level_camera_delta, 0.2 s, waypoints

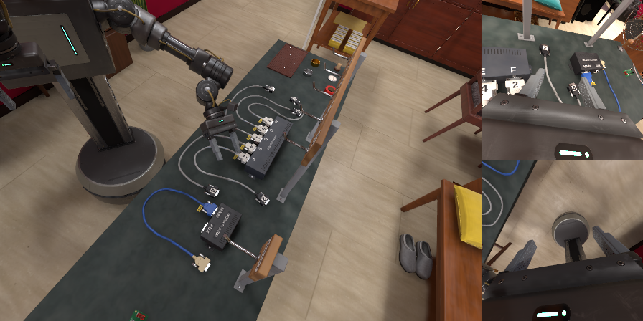R -429 431 410, 0 100 0, -90 0 -43, 110. L 40 615 414, 41 52 -75, -78 -21 -58, 68. Camera 742, 11 84 53, 99 -13 0

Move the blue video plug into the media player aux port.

R500500499500500500500 L492512438512489500500
